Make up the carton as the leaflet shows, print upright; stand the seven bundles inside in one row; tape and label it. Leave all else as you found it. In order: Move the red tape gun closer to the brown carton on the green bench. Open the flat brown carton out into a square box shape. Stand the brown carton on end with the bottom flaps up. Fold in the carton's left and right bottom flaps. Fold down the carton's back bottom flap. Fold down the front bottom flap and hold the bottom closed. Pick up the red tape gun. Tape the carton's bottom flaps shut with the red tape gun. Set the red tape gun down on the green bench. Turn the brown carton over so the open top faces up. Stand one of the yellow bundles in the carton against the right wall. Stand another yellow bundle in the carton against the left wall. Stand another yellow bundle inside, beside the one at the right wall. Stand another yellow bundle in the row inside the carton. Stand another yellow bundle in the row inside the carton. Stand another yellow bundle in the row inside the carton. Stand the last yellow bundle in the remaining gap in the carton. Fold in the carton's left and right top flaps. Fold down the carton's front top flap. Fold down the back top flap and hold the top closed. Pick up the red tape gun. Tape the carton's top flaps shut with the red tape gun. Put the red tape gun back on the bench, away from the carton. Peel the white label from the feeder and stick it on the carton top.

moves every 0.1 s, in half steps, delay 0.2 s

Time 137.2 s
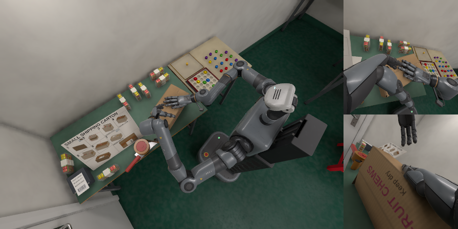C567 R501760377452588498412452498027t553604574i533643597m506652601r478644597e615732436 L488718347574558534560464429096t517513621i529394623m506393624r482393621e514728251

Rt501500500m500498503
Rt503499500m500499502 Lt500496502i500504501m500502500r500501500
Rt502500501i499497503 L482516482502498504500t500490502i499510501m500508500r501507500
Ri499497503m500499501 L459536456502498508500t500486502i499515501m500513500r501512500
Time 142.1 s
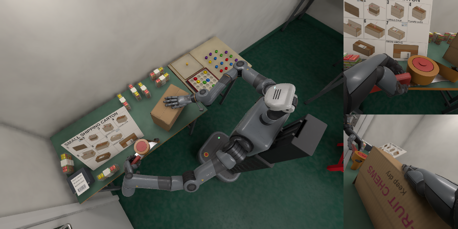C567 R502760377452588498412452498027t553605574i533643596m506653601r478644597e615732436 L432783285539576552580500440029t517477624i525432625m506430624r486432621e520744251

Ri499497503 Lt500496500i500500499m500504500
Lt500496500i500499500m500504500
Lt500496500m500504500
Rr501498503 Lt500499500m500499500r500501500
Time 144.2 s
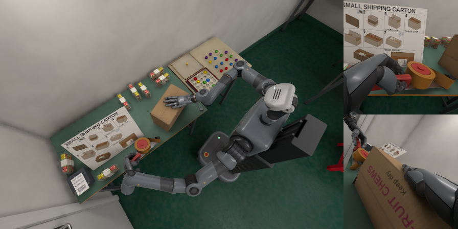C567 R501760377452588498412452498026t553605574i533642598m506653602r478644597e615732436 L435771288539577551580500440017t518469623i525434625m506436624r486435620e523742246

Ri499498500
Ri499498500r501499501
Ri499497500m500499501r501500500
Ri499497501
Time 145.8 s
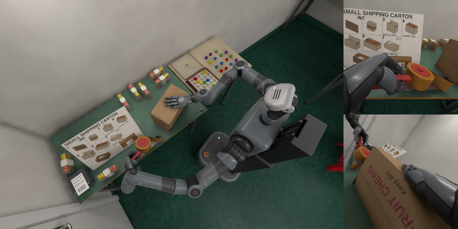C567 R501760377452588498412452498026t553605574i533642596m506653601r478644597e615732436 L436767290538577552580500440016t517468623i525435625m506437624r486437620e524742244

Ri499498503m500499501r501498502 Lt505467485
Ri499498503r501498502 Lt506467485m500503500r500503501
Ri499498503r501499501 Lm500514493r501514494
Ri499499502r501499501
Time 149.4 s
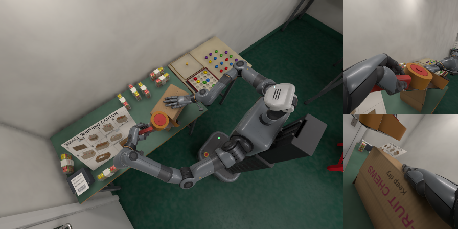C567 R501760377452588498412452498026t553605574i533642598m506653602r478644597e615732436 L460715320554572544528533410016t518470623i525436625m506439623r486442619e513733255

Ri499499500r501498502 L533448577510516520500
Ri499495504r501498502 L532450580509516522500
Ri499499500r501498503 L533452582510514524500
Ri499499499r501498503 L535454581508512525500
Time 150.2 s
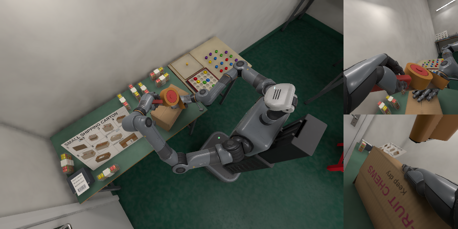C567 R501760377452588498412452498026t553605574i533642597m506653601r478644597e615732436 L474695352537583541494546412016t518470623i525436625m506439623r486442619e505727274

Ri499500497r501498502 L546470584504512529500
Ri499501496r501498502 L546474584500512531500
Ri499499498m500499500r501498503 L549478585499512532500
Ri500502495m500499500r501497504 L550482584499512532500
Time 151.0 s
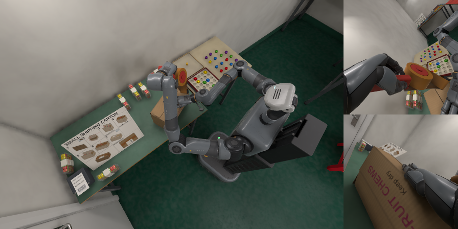C567 R501760377453588498412453498028t553605574i534644591m506654599r478645596e615731436 L496684391499593536454532417016t518470623i525436625m506439623r486442619e502714298

Ri499498505m500497504r501497503 L563504578490512537500
Rm500497504r501497504 L566510576490514537500
Ri500498502m500496505r501496505 L565518570488514538500
Ri500498502r501496505 L560528564488512538500
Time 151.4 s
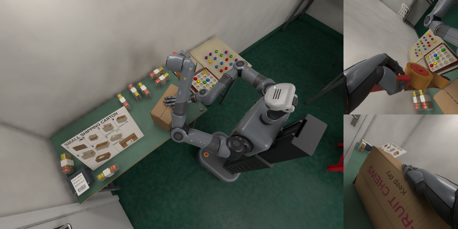C567 R501760377452588498412452498028t553605574i534645594m506654600r478645596e615731436 L508684406478592531441513420016t518470623i525436625m506439623r486442619e505705312

Ri499497503r501495505 L542550546491508527500
Ri499497504r501496504 L522576525
Rr501496504 L504564507
Rr501497503 L498528501
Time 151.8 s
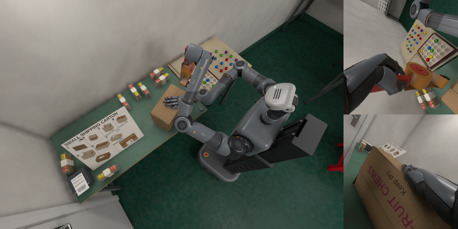C567 R502760377452588498412452498027t553605574i533643596m506653602r478644597e615732436 L521693420456586526434488426016t518470623i525436625m506439623r486442619e510701323

Rr501497503
Ri500498502m500498502r501497503 L500498500
Rr501497503
Rr501497503 L491524491504498500500e490514480
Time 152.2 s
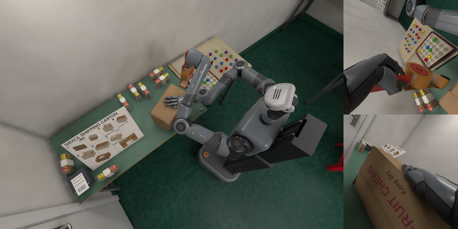C567 R501760377452588498412452498027t553605574i533643596m506653602r478644597e615732436 L521699420457586526434489426016t518470623i525436625m506439623r486442619e509706322

Rr501497503 L486560482512498498500
Rt500499501r501497503 L484566477512498496500
Ri499497503r501497504 L483544475504498500500
Rr501496504 L490518485496498505500
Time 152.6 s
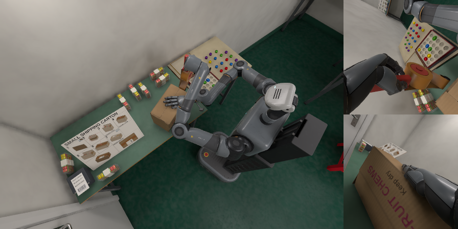C567 R501760377452588498412452498027t553605574i533643596m506653601r478644597e615731436 L520708418457585530435494425016t518470623i525436625m506439623r486442619e506712317

Rr501497504 L497506495488500506500
Rr501498503 L497500499484500508500
Rr501497503 L497498499485500510500
Rr501498503 L497498499485500510500
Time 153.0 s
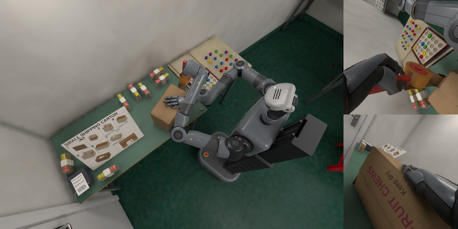C567 R501760377452588498412452498027t552604575i533642597m506653602r478644598e615731436 L518712415454585526435488425016t518470624i525436625m506439623r486443618e505715313

Rr501498502 L497500499483500511500
Rr501498502 L497500499483500511500
Rt500500499r501498502 L497500499483500511500r500503499
Ri499498503r501499501 L495500498481500512500r500502499
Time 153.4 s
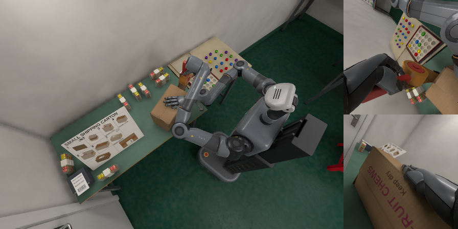C567 R501760377452588498412452498027t552604575i533642597m506653602r478644598e615731436 L518712414448584517436476427016t519471624i525437624m506440622r487446617e506710316

Rt500501499m500499501r501499501 L494500497481500512500r500501500
Rt502500500r501499501 L495500496485498510500t499465484r500503498
Ri499498502r501499500 Lt498465485r501507496
Rt501500500m500499501r501499500 L493500495
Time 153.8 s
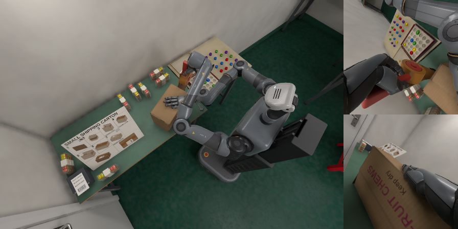C567 R502760377452588498412452497026t552605573i533642597m506652602r478643598e615731436 L518712415443582510437465430017t521471624i525435624m506440622r487447616e508706320

Rr501499500
Rr501499499
Ri500499502m500499501r501500498 L493492495
Rt500499501r501500497 L493480495
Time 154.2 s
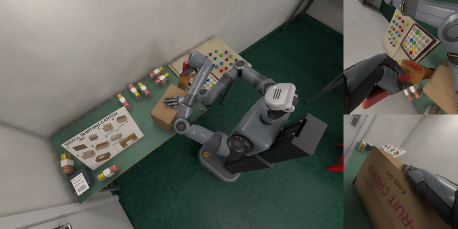C567 R502760377452588499412452497026t553605573i533642597m506652602r478644598e615731436 L518712414443582509438465430017t521471624i525435624m506439622r487449616e508706321

Rr501501496 L493470495
Ri499498502r501501496 L492470493
Rr501502496 L494470492
Ri499497503r500501500 L495470494
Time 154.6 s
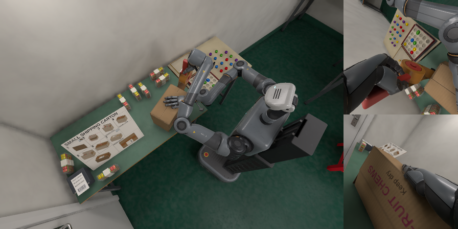C567 R502760377452588498412452498028t552605574i533644595m506653601r478644595e615731436 L518707414443582509438465430017t521471624i525435624m506439622r487449616e509704321

Ri499497504r500501501 L499474503500498500500
Ri499498502 L505482513512498492500
Ri499497503m500498503r500498504 L502478508515500490500
Ri499498502 L495466494512500494500
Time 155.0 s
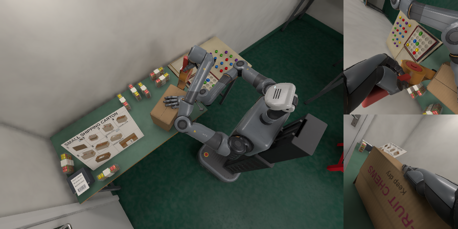C567 R502760377453588498412453498027t552605574i533643596m506653601r478647593e615731436 L518702415445583512438468429017t521471624i525435624m506440623r487448616e510701322

Ri499496503 L487462480511500494500m500511494r501508496
Rt501500500i499498501m500498502r500499501 L480468470511500494500t500465485
Ri499497502m500499501r500500499 L474474462512500494500m500512493r501509495
Ri499498500m500499501 L473478460512500494500
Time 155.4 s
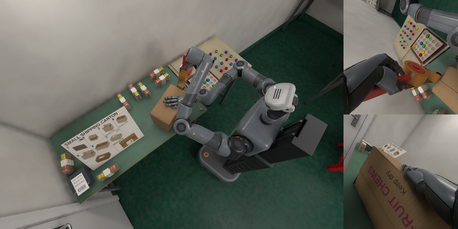C567 R502760377452588498412452498027t552605574i533643597m506653601r478645596e615731436 L517695413450584520436479426016t519471624i525436624m506440623r487446617e508702320

Rm500498502r500499500 L481486472508500494500t501465485
Ri500499498r500499501 L492492488
Ri499498500
Ri500498500
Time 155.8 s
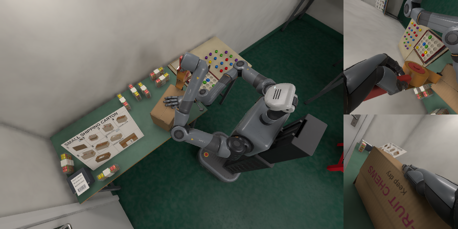C567 R502760377453588498412452498027t552605574i533643595m506653601r478645595e615731436 L513691406453585526435488425016t519471624i525436624m506441622r487446616e505704312

Rr500499502 L498500501
Ri499499502m500497504 L492498488506498495500
Rr500498503 L484498473512496489500
Ri499499503m500496504 L482504469513496486500e487526453
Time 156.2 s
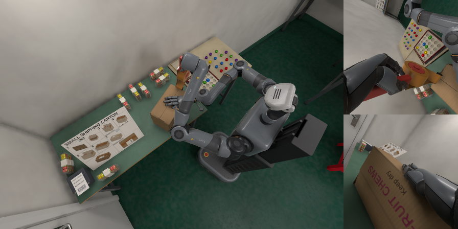C567 R502760377453588498412453498027t552605574i533642593m506654600r478645596e615731436 L513691406454585526435488425016t519471624i525436624m506441622r487446616e505704312

Ri499498503m500497503r500498502 L485510476511496490500
Ri499498503m500497503r500498502 L491514487505498493500
Ri499498503m500496504 L495518496503498496500
Ri499498504 L498516501
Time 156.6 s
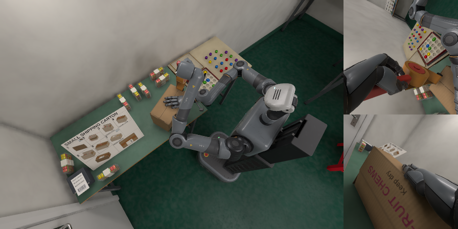C567 R502760377452588498412452498027t552605574i533643594m506653601r478645596e615732436 L510693400460586532437499422016t519471624i525437624m506441622r487446616e503709304

Rr500498503 L496512502
Ri499496505
Ri499497504m500496505
Rr500496504
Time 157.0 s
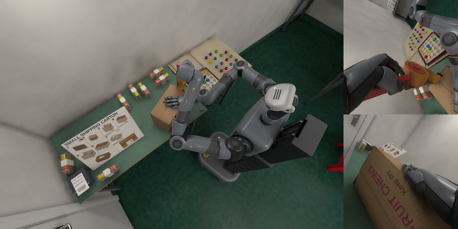C567 R502760377453588498412453498027t552605574i533643596m506653601r478645596e615731436 L510694400460585533438501422016t519471624i525437624m506441622r487447616e502711302

Rr501495505 L493512499
Rr500496504 L489514492
Rr500499501 L486516487
Rr500498501 L485518485
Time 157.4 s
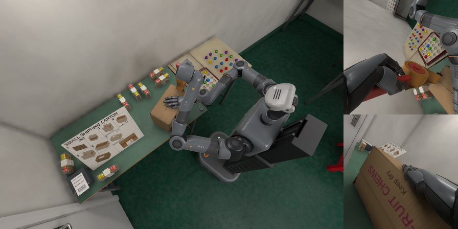C567 R502760377452588498412452498026t552605574i533643596m506653602r478644597e615732436 L510694400460586533438501422016t519471624i525437624m506441622r487447616e502711302

L486516491
Ri499498502 L490516498
Rm500497503r500497503
hold
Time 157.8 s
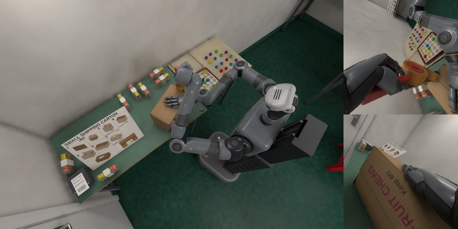C567 R502760377452588498412452498026t552605574i533642597m506653602r478644597e615732436 L508694396460585534438502422016t520472624i525437624m506441621r487448616e502713299

hold
R498504505
R498482505i499499502
R521472498
R554472488t504499500i500501500m500500501r500501500e527478518
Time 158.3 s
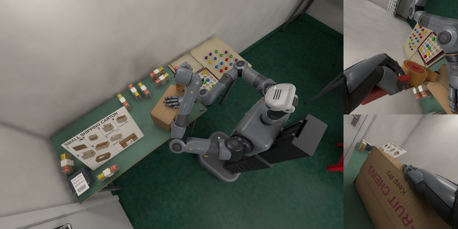C567 R502760377453588498412453498026t552605574i533642597m506652602r478643597e615731436 L508694396460585534438502422016t520472624i525437624m506441621r487448616e502713299

R579480479500502500500t505499500i500501499m500502498r500502499e539488518 L490514489
R589490476i500502498m500502497r500503498e544500515 L479514468
R590496474i500502497e545506513 L468514456
R590498474501502497500e545506513 L465514450
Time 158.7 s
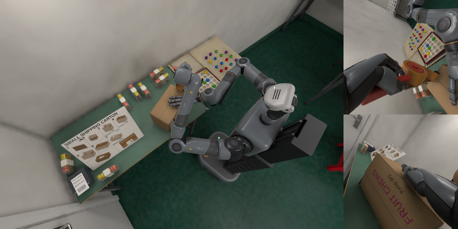C567 R510755375454589499411454498026t554604574i533642598m506651604r478642599e620728439 L508694396461585534438502422016t520472624i525437624m506441621r487448616e502713298

R565498482t501500500i500501499m500501499r500501498e529500508 L463514447
R528500492i500499501 L461514442
Rt501499500 L456514437
Rt498501500i500499501r500501498 L453514435496502500500
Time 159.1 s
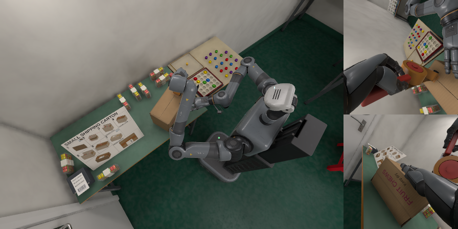C567 R530754369454589500411454499028t558603574i533644595m506652601r478645597e629729442 L501695385461585535438503422017t520472624i525437624m506441621r487449615e501716289

Rt499500500 L454512434
L457512434
L457512434
L454512434
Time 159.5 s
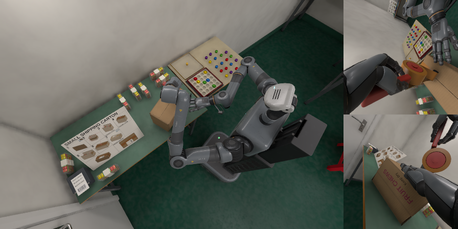C567 R531754369454589500411454499028t558603574i533643596m506653601r478642600e629729442 L492695371461585536437504422017t520472624i525437624m506441621r487449615e503718279

R499502528499494498500 L454512434496500500500
R498502562502484495500r500503497 L455512435
R500500561502484495500 L468512456
Rr500503497 L485512481
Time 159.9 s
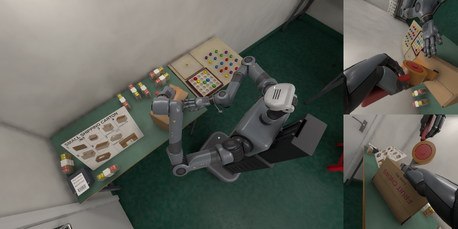C567 R531754371455589499411455498028t558603574i533643596m506653601r478642600e631728443 L483695357461585536437504422017t520472624i525437624m506441621r487449615e505720270

Rr500502497
R497502499
R498502501500500500500
Rr500501498
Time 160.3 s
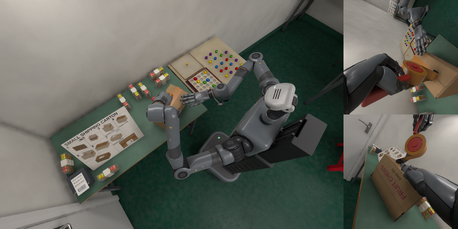C567 R531754379457590496410457491028t558603574i533643596m506653601r478645597e639722445 L480695351461585536437504422017t520472624i525437624m506441621r487449615e506721267

R499502512500498500500r500501498 L494512497492500502500
R500502543500488496500r500502497 L484512481487502505500
R498502575501478493500 L474510468483504507500
R499500589503476492500r500503497 L472510463483504507500
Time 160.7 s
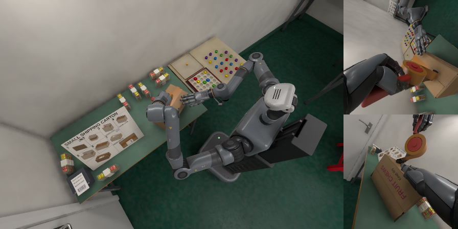C567 R531754379457590496410457490028t558603574i533643596m506653601r478642600e640722445 L479695351461585535437504422017t521472624i525437624m506441621r487449615e506721266

R499498586501478493500 L473510465487502505500e509478473
R497498573502482495500r500503497 L474508468494500501500e509478470
R498498562502484495500r500502497 L480506474501500497500e510492472
R499500555502486495500 L484500479506500495500
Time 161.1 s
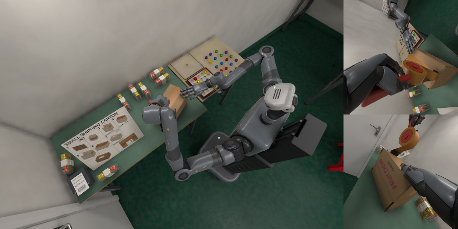C567 R532754396463592490411462474028t558603574i533643596m506653601r478644598e651706445 L475694343459586530436495424016t521472624i525437624m506441621r487449615e506717264

R500498543501490497500 L492490484507500496500
R502498535501494497500r500501498e477424478 L496492488505500497500
R501498533504498498500e485448483 L497496490504500498500
R501498524504496498500e495482494 L494496489505500497500
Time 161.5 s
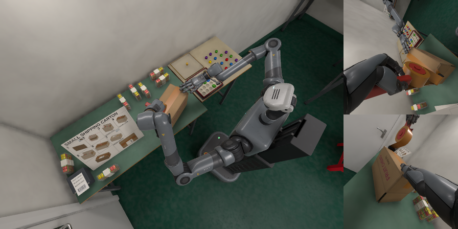C567 R531754408467593487414465464028t558603574i533643596m506653601r478643599e650689442 L471695339461586532436499423016t519472624i525437624m506441621r487447616e508716260

R501502520500492496500e500512504 L495496491505500497500
R501500520498492496500e503528510 L498496492505500497500
R502500521501494497500e507530510 L498496492505500497500
R502502530503492496500r500503497 L494498488507500496500
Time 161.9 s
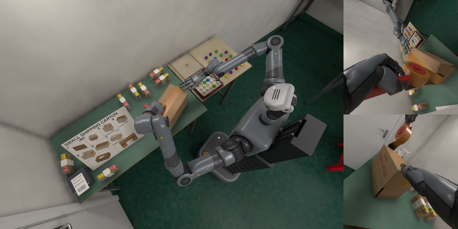C567 R531754412468594487415466461028t558603574i533643596m506653601r478642600e648684441 L470695337463586534436503424016t519472624i525437624m506441621r487447616e508717259

R501508554502482495500 L487506475516500492500
R498520562501478493500r500503496 L479514464527500486500
R494548537500486496500r500502497 L474518459530502484500
R490562507r500501499 L476520458528502485500
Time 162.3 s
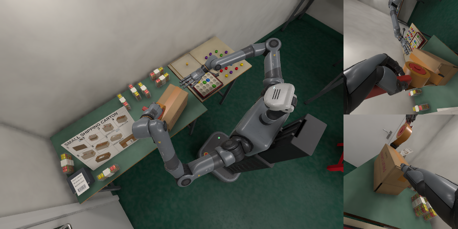C567 R532755421473595485417469453028t558603574i533643596m506653601r478644598e649693443 L468695334466585541436511424016t519472624i525437624m506441621r487447616e509720258

R496540497r500499500 L476518458528500485500
Rr500499501 L478518457528500485500
R503500501 L479518459528500485500
L477518460527500484500
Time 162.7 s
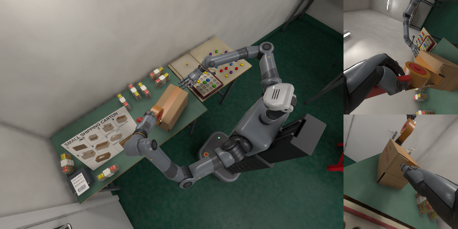C567 R530765425476596483420470448028t558603574i533643596m506653601r478645596e645701445 L463700325475577559438534429016t519472624i525438624m506441621r487447616e512731256

L475520461527500484500
L478524462528500485500
L483530466528500485500
L485534472526500484500e517534502
